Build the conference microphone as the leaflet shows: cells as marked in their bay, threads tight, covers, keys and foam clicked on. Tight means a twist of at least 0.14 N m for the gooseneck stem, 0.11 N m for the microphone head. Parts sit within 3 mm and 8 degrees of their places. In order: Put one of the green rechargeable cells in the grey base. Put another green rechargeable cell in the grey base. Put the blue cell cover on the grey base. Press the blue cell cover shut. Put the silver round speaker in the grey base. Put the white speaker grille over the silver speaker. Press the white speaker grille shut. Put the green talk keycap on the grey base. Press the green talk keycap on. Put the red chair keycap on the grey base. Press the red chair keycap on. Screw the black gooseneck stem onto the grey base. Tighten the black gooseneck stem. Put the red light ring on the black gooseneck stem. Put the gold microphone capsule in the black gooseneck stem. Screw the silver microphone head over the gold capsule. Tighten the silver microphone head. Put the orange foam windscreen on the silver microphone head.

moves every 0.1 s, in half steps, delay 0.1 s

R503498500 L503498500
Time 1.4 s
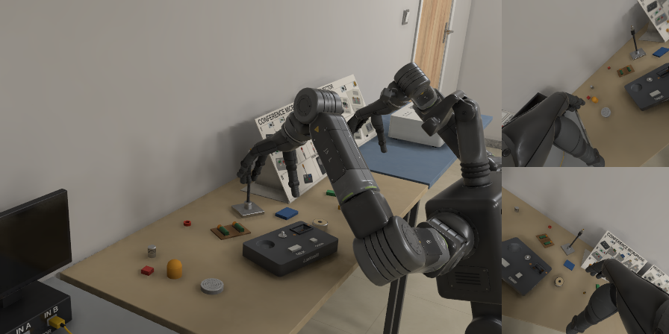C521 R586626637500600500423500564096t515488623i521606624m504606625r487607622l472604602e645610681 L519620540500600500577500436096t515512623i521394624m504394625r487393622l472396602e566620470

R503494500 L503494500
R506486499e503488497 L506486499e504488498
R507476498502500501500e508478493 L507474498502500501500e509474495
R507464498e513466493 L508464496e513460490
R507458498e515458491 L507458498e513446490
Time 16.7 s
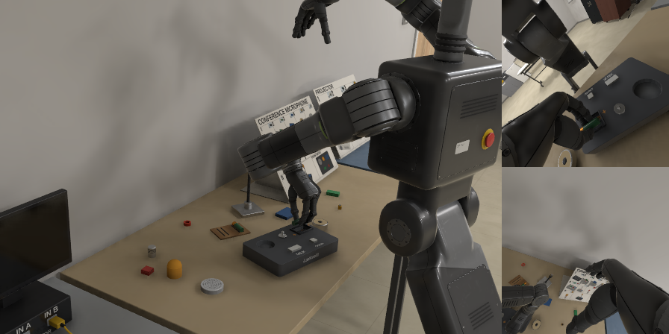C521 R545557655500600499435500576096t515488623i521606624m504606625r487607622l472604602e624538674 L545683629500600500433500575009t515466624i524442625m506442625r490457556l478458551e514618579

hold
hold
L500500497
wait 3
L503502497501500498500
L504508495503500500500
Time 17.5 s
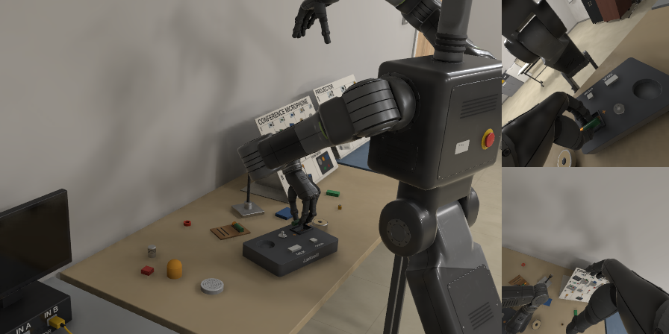C521 R545557655500600500435500576096t515488623i521606624m504606625r487607622l472604602e624538674 L545683629500600500433500574009t515466624i524442625m506442625r490457556l478458551e514619579

L504512495
L503510497t501492498i499504499m500504499
L501506498500498500500t500497499i500501499m500501499
L501502498500494500500t500501500i500499500m500499500
L501498498t500501500i500499500m500499500
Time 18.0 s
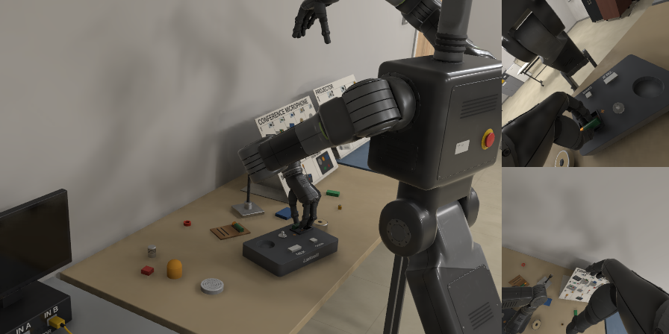C521 R545557655500600500435500576096t515488623i521606624m504606625r487607622l472604602e624538674 L545685629500600501433500574010t515467624i524441625m506442625r490457556l478458551e514620578

Lt500502500i500498500m500498500
Lt500502500i500497500m500498500
Lt500502500i500496500m500496500r500502504l500501503
Lr500501503
Lr500502507l501502506
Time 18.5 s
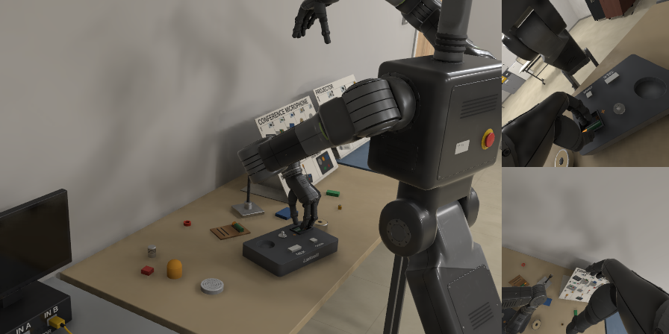C521 R545557655500600500435500576096t515488623i521606624m504606625r487607622l472604602e624538674 L545685629501600501431500573017t515470624i524437625m506438625r490458558l478459552e514620578

Lm500499500r500500504l500501503
L500490500t500505500i500495500m500495500r500500504l500500503
L498474499500498500500m500495500r500500502l500500502
L488464503500486500500t500504500m500496500r500500502
L465466508500466500500t500502500l501500502
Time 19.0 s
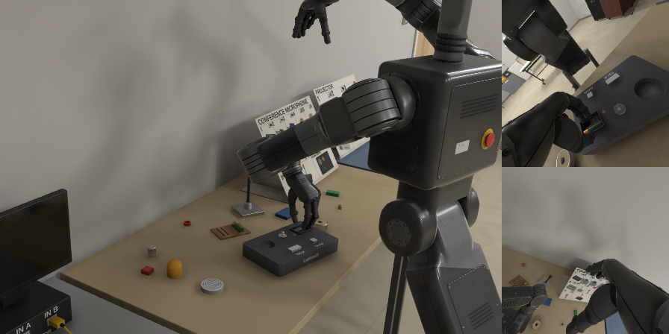C521 R545557655500600499435500576096t515488623i521606624m504606625r487607622l472604602e624538674 L545682629500600501430500572027t515474624i524432625m506432625r490459564l478460558e512619577

L445476515500450500500t500503500i500498500m500498500r500501501
L428488519500440500500t500502500r500501501l500500501
L424498521500436500500r500501501
L423504523500434500500
L420506523500434500500e479494475
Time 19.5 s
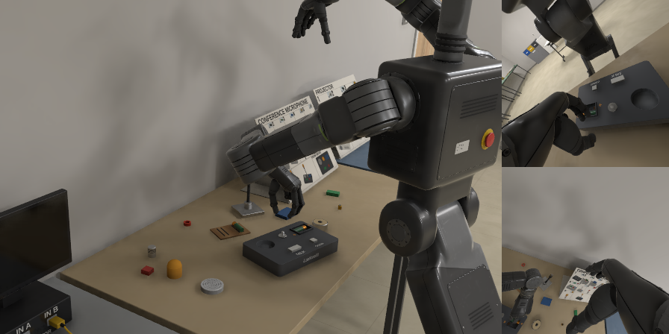C521 R545557655500600500435500576096t515488623i521606624m504606625r487607622l472604602e624538674 L531679633500600500408500538031t515476624i524430625m506430625r490460566l478461559e507618571

L422508524502434501500e480494477
L423510523502436501500e485496478
L423514523502434501500
L427518521500438500500
L437522518502444501500
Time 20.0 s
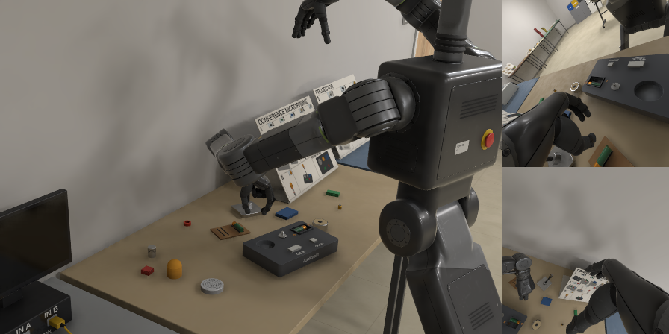C521 R545557655500600500435500576096t515488623i521606624m504606625r487607622l472604602e624538674 L509682640500600500403500475031t515476624i524430625m506430625r490460566l478461559e503617565

L454526512502456501500
L475530506502472501500
L493524502
hold
L503500500
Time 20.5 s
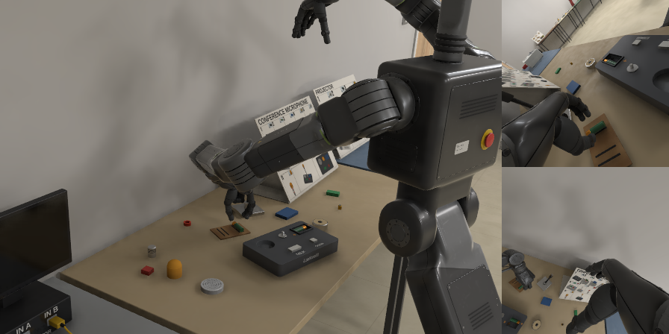C521 R545557655500600500435500576096t515488623i521606624m504606625r487607622l472604602e624538674 L501689643500600500413501450031t515476624i524430625m506430625r490460566l478461559e504619565

L501498498499500502500
hold
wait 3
L503496500
L504496501
hold
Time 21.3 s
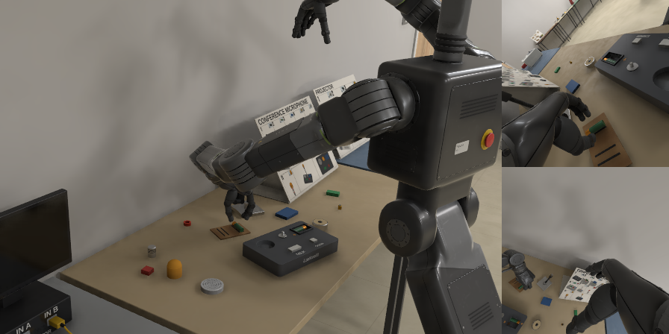C521 R545557655500600500435500576096t515488623i521606624m504606625r487607622l472604602e624538674 L501689643500600500413500450031t515476624i524430625m506430625r490460566l478461559e504619565

hold
hold
L500508497501502498500t500499500m500501500
L500520497t501494499i500502500m500503499r500500499l501500499
L500530497500502500500t500498500m500503500r500500501l501500500
L501532498t500496500i500504500m500505500r500500501
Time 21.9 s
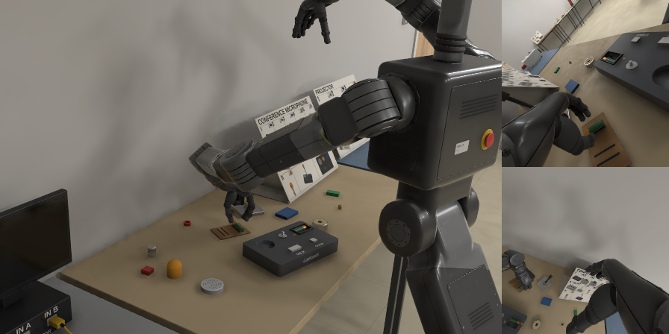C521 R545557655500600500435500576096t515488623i521606624m504606625r487607622l472604602e624538674 L501691643501600500413501451027t515473624i524431625m506432625r490460565l479461559e506620567

L501522498500498500500i500504500m500504500
L501508498500496500500t500497500i500504500m500505500
L501498498500496500500t500497500i500504500m500505500
Lt500497500i500504500m500505500
Lt500497500i500504500m500505500
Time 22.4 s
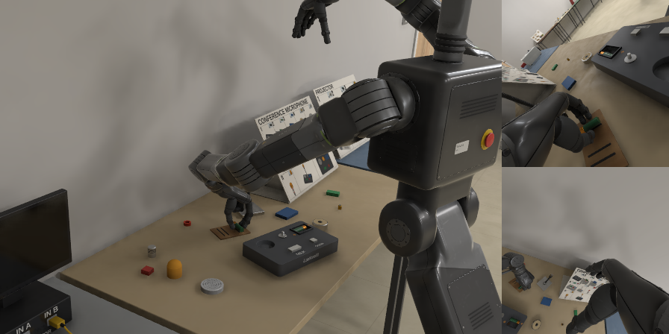C521 R545557655500600500435500576096t515488623i521606624m504606625r487607622l472604602e624538674 L501695643501600500414500450016t515469624i524437625m506439625r490460567l479461559e507621568

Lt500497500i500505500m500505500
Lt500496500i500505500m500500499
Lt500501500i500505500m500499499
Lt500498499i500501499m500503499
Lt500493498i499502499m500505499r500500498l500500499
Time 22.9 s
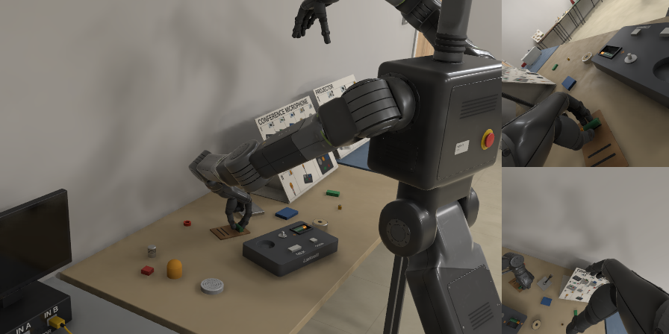C521 R545557655500600500435500576096t515488623i521606624m504606625r487607622l472604602e624538674 L501695643501600500414500450012t515468625i524442626m506441625r490460567l479461559e507621568

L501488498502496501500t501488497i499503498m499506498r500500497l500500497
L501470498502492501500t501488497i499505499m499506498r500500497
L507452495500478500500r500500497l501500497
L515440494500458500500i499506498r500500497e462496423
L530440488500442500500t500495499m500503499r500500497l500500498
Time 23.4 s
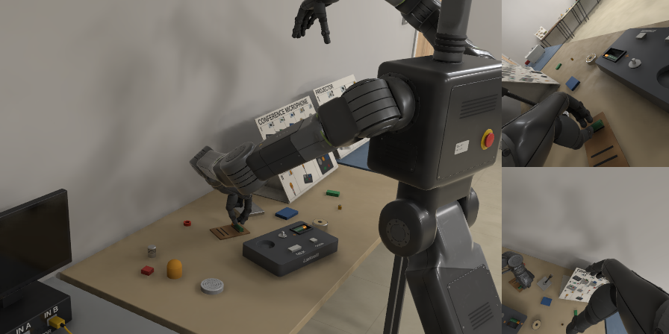C521 R545557655500600499435501576096t515488623i521606624m504606625r487607622l472604602e624538674 L501689642500600500420500441000t516458622i523446624m506448624r490460562l479460556e502621558

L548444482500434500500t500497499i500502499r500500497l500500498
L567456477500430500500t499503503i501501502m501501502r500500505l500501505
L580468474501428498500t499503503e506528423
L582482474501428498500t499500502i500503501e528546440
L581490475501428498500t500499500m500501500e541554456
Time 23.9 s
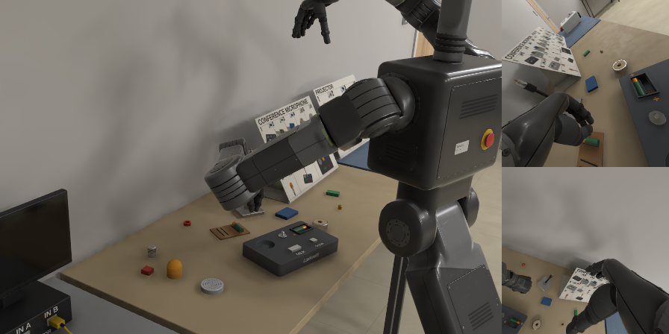C521 R545557655500600500435500576096t515488623i521606624m504606625r487607622l472604602e624538674 L515678637499600500465500406000t515460625i524447626m507449625r491460565l479461559e500625537

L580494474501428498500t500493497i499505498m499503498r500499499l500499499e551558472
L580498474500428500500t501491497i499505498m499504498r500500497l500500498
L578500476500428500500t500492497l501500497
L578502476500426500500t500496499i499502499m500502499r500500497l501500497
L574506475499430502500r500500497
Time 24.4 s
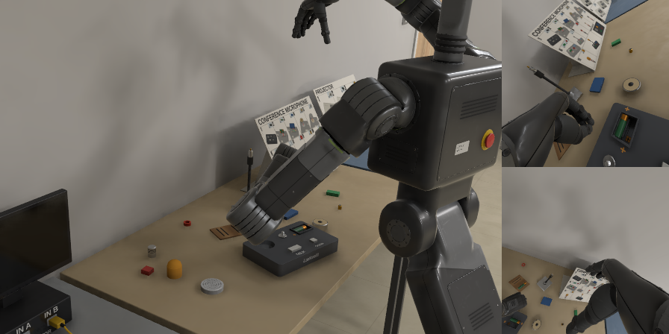C521 R545557655500600500435501576096t515488623i521606624m504606625r487607622l472604602e624538674 L533678631500600500521500402000t515457624i524450625m506450625r491460564l479461558e512638533

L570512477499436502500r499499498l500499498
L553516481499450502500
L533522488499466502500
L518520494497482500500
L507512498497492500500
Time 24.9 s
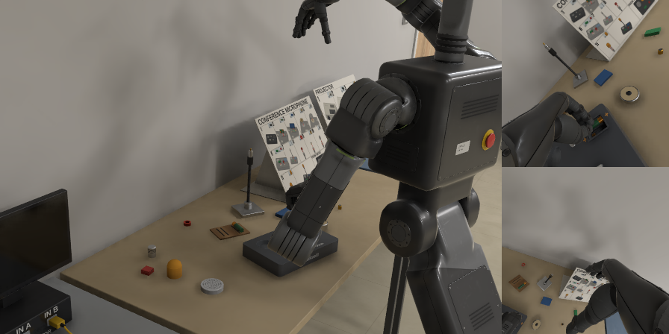C521 R545557655500600500435500576096t515488623i521606624m504606625r487607622l472604602e624538674 L547682626500600501566501425000t515458624i524449625m506450625r490459561l479460555e534650535

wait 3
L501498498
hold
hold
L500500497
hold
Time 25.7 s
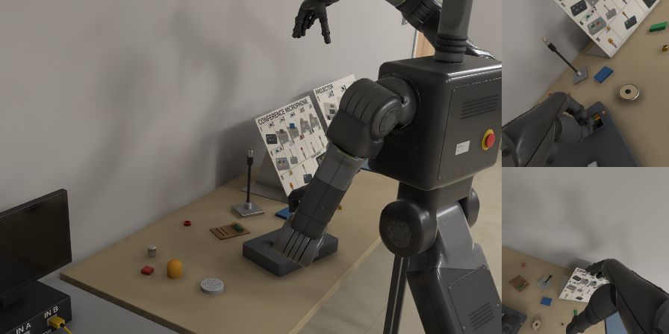C521 R545557655500600500435500576096t515488623i521606624m504606625r487607622l472604602e624538674 L548682626500600500567500426000t515458624i524449625m506450625r490459561l479460555e535651536

hold
L497498500500502500500
L490492502500510500500t500499500i500500499m500499500l500500501
L479486507500522500500t500507500i501491501m500491501r500500502l500500502
L464478512500540500500t500516500i502484501m500486500r500499503l501502503e432468492
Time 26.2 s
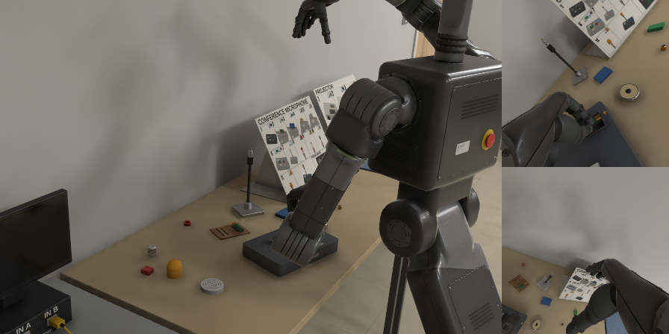C521 R545557655500600500435500576096t515488623i521606624m504606625r487607622l472604602e624538674 L546681626499600500561500421000t515459624i524447625m506447625r490459561l479460556e531649535

L451472517500552500500t500518500i500485500m500483500r500499503l501501503e412454491
L438468520501562498500t500512500i499489499r500500502l500500502
L433468523501568498500r500500502
L430470523501572498500r500501501l500500501
L429476525501572498500r500501501
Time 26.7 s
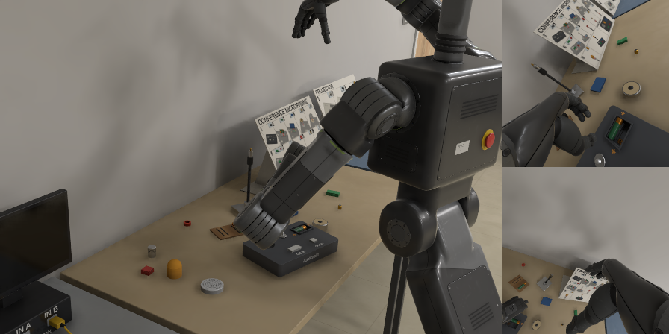C521 R545557655500600500435500576096t515488623i521606624m504606625r487607622l472604602e624538674 L531675632499600500513500401031t515476624i524430625m506430625r490459565l479461559e509635533

L429486525501570498500
L428494526501570498500
L428506526501570498500
L429518525501570498500
L434530524500570500500
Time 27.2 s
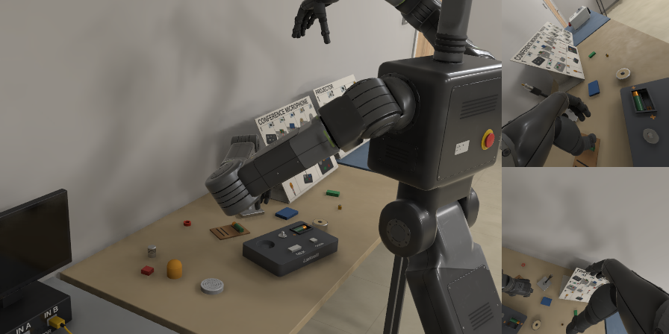C521 R545557655500600500435500576096t515488623i521606624m504606625r487607622l472604602e624538674 L513676638500600500454500411032t515477624i524430625m506430625r490460566l479461559e497621541

L440538521500570500500
L449542518501566498500
L460542514503558500500
L477540510502542501500
L490534502500522503500
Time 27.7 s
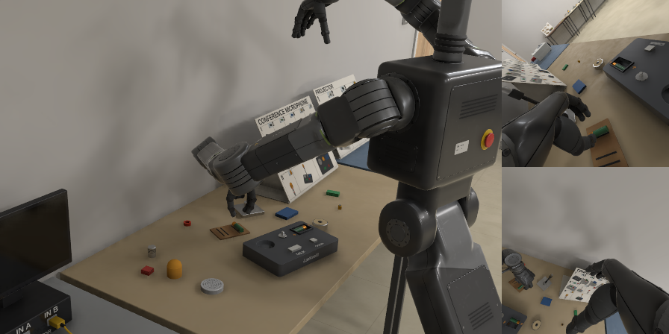C521 R545557655500600500435500576096t515488623i521606624m504606625r487607622l472604602e624538673 L501686643501600500416501446032t515477624i524430625m506430625r490460566l479461559e502619563

L498520499499508502500
hold
hold
hold
hold
L503508497502504501500t500499500i500499500
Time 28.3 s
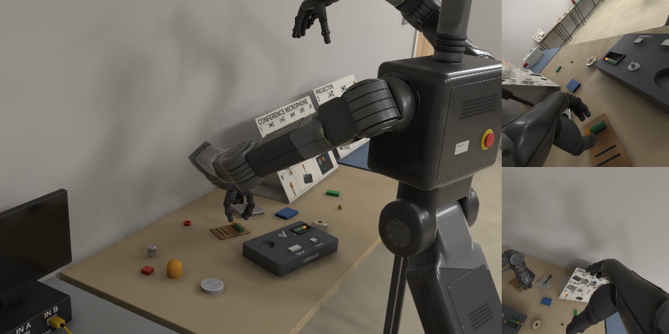C521 R545557655500600500435500576096t515488623i521606624m504606625r487607622l472604602e624538674 L500689643501600500414500449032t515477624i524430625m506430625r490460566l479461559e504619565

L504520495502508501500t500495499i500501500m500502499r500500499l500500499
L504530495t500498500m500502500r500500501l501500500
L503530497t500496500i500504500m500504500r500500501
L501520498500498500500m500504501l500500501
L503508500502496501500t500497500i500504500m500505500
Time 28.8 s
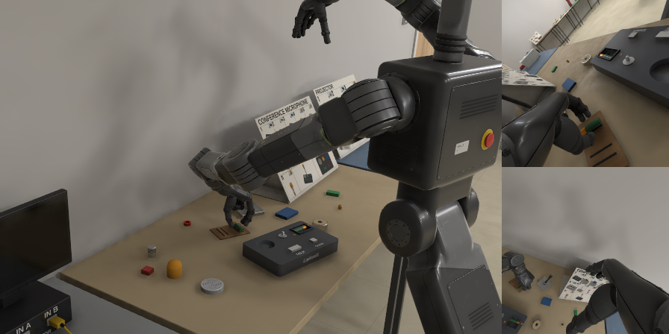C521 R545557655500600500435500576096t515488623i521606624m504606625r487607622l472604602e624538674 L500694642500600500412500452027t515474624i524431625m506432625r490460566l479461559e507620568

L501500498502496501500t500497500i500504500m500505500
Lt500497500i500504500m500505500
L501498498t500496500i500504500m500505500
Lt500496500i500504500m500505500
Lt500496500i500504500m500505500
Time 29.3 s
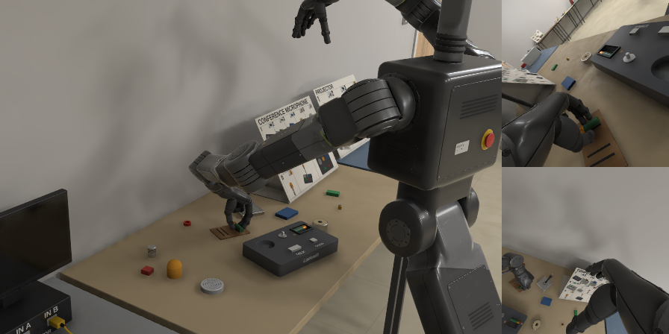C521 R545557655500600500435500576096t515488623i521606624m504606625r487607622l472604602e624538674 L500695642500600501413500450014t515469624i524438625m506441626r490460566l478461560e507621568

Lt500496500i500504500m500500499
Lt500501500i500504500m500500499
hold
L501500498t500494498i499501499m500504499r500500499l501500499
L501498498t501487497i499503499m500506498r500500497l501500497
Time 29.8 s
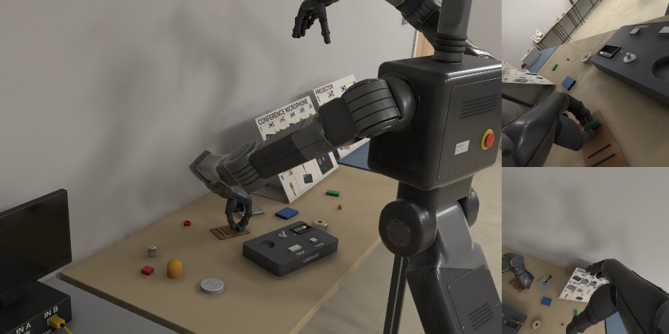C521 R545557655500600500435500576096t515488623i521606624m504606625r487607622l472604602e624538674 L501695642500600501413500450012t515469625i524442626m506441625r490460567l478461560e507621568

L501494498t501484495i499504498m500507497
L503482500500496500500t501486496i499505498r500500497l501500497
L504468498500492500500i499506498m499507497r500500497l501500497
L514458501500478500500r500500497
L533456503500460500500r500500497l500500498
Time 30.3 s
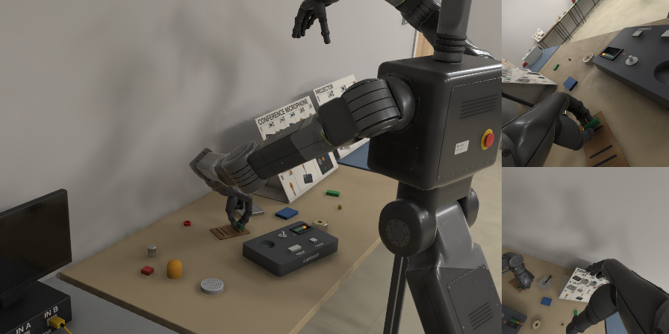C521 R545557655500600499435501576096t515488623i521606624m504606625r487607622l472604602e624538674 L501692642500600500415500447009t515466624i524442625m506443625r490460562l479461555e504621562

L555464505500444500500r500500497l500500498
L570472505500434500500
L579478507500430500500r500499498l500499498
L583482505501428498500e515532456
L584484498501428498500e533546462
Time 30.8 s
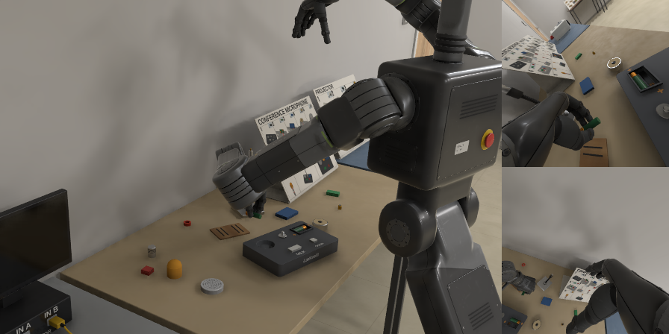C521 R545557655500600500435500576096t515488623i521606624m504606625r487607622l472604602e624538674 L514685644499600500448499415009t515467624i524442625m506443625r490460558l479461553e501624549

L582484487501428498500r499499499l500499499e546556468
L576482476500428500500
L569484465500428500500
L565484457500428500500r500499499l500499499
L563488448499426502500
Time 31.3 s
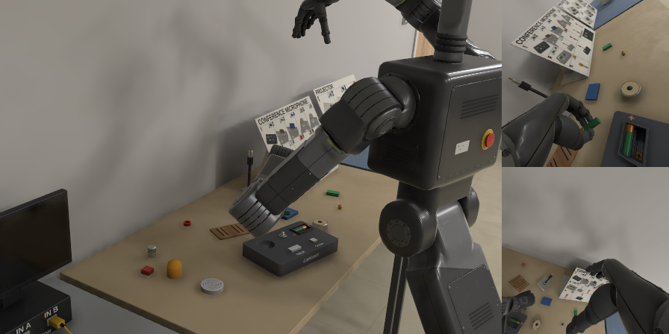C521 R545557655500600499435501576096t515488623i521606624m504606625r487607622l472604602e624538674 L533681640500600500507500400009t515467624i524442625m506443625r490459557l478459551e512637540

L555492447499428502500
L550500448499434502500
L539510457499446502500
L525520472497462500500
L513520487497480500500
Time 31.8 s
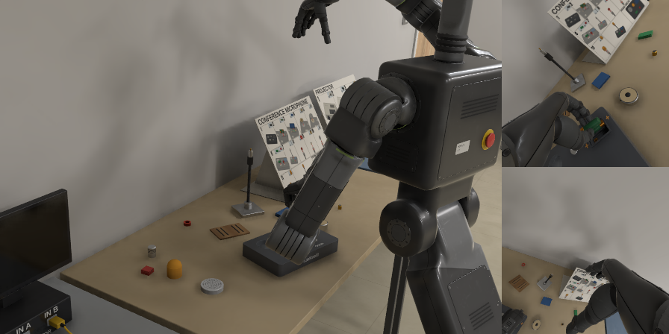C521 R545557655500600500435500576096t515488623i521606624m504606625r487607622l472604602e624538674 L547680627500600501563501422009t515467624i524442625m506443625r490458556l478458550e535650535

L504512495
hold
hold
hold
L498506499500502500500
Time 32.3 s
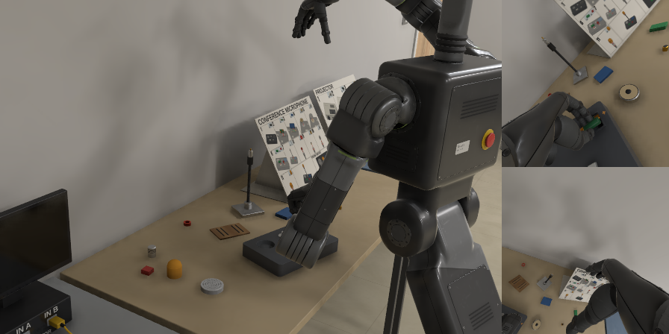C521 R545557655500600500435500576096t515488623i521606624m504606625r487607622l472604602e624538674 L548683626500600500567500426009t515467624i524442625m506443625r490458556l478458550e536651535

L494512498500504500500
L495514496
L497510497t500491498i499504499m500505498r500499500
L500506500500498500500t500497499i500501499m500502499
L500500500500494500500t500501500i500499500m500499500r500501500
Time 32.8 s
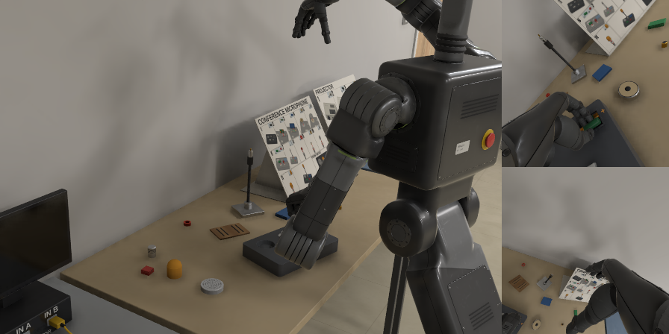C521 R545557655500600500435500576096t515488623i521606624m504606625r487607622l472604602e624538674 L547686626500600500566500425010t515467625i523442625m506443625r490458556l478458550e536651534

L501498498m500498500r500501500
Lt500501500i500498500m500498500
Lt500502500i500497500m500498500
Lt500503500i500497500m500497500
Lt500501500i500497500m500496500r500501502l500500502
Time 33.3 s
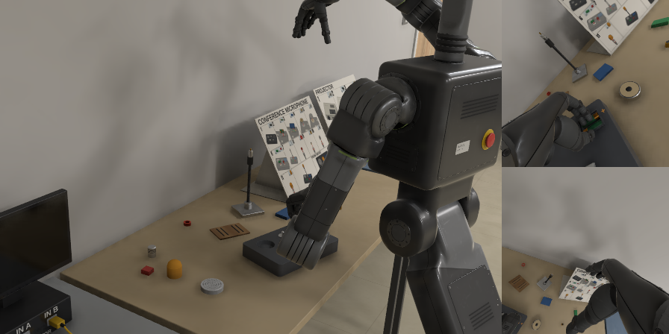C521 R545557655500600500435500576096t515488623i521606624m504606625r487607622l472604602e624538674 L547686626500600500568500426016t515470625i524439625m506439625r490458556l478458550e536651534

Lr500501506l500501503
Lr500501505l501502506
L500488500t500505500i500495500m500495500l500501503
L500470503i500494500m500495500r500500502l501502503e490496512
L496462525500498500500m500496500r500500502l501501503
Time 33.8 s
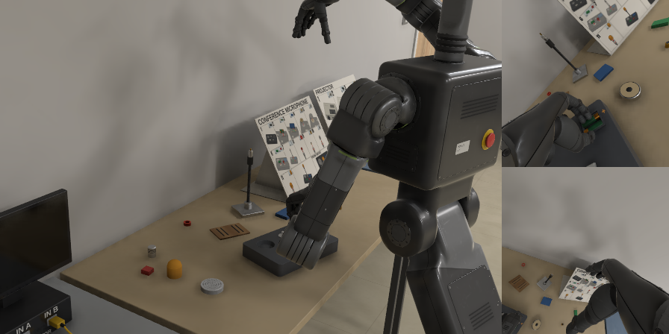C521 R545557655500600500435500576096t515488623i521606624m504606625r487607622l472604602e624538674 L547684626500600500568500426024t515473625i524434625m506434625r490460562l478460556e536651534

L490468561500494500500t500507500i500493500m500493500r500500502
L483484594500490500500t500512500i500488500m500488500r500500502
L481498616500488500500t500516500i500484500m500484500r500500502l500500501
L480510625500488500500i500489500r500500502l500500501
L480516625502488501500e516466611
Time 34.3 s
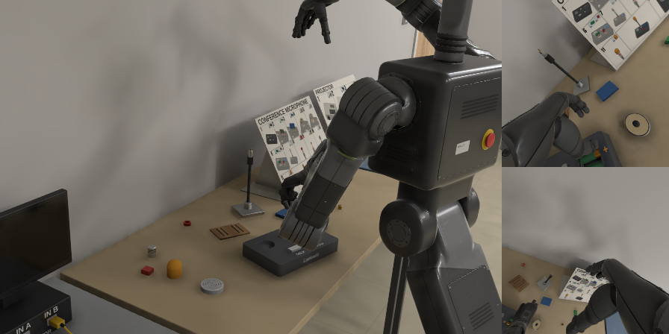C521 R545557655500600500435500576096t515488623i521606624m504606625r487607622l472604602e624538674 L543681649500600499573499432059t515490625i524416625m506416625r490460565l479461559e540648558

L483522614502490501500e496450607
L483526604502490501500e484438603
L486530578502492501500e483442582
L491534544e487462548
L494530513503498500500e491482521
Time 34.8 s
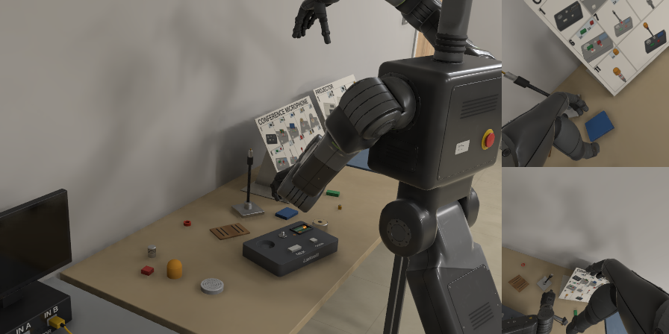C521 R545557656500600499435500576096t515488623i521606624m504606625r487607622l472604602e624538674 L539688672500600499578500437063t515492625i524415625m506414625r490460566l479461559e538635580

L497516500
hold
L500498497
hold
Lt500498500i500502500m500502500
L500508497500502500500t500495500i500503500
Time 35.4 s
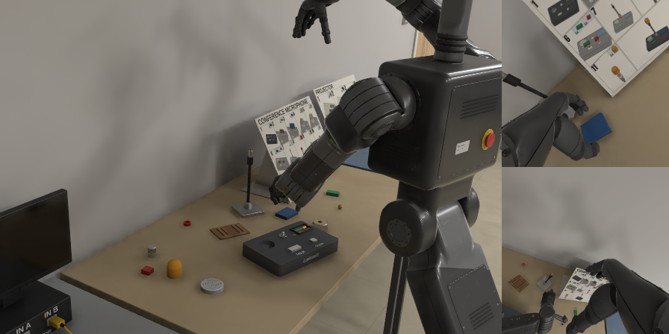C521 R545557655500600500435500576096t515488623i521606624m504606625r487607622l472604602e624538674 L539690673500600500578500438063t515492625i524415625m506414625r490460566l479461559e538635580

L498518496500506500500t500498500m500502500e490496500
L498528496t500498500e486492502
L497528497t501493499i500504500m500504499r500500498l500500499e487488507
L500520497500498500500t500496500i500505500m500505500r499500500l500500501e494490508
L501506498500496500500t500496500i500505500m500505500r500500501e497490507
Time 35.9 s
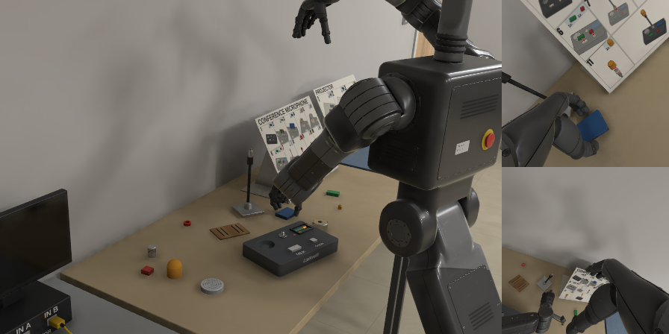C521 R545557655500600499435500576096t515488623i521606624m504606625r487607622l472604602e624538674 L539696672500600500577500436051t515485624i524420625m506419625r490460565l479461559e535633581

L501498498501496498500t500497500i500505500m500504500r500500501l500500501e498494506
Lt500496500i500505500m500505500
Li500505500m500504500
Lt500501500i500499500m500504500
Lt500497500i500501500m500501500
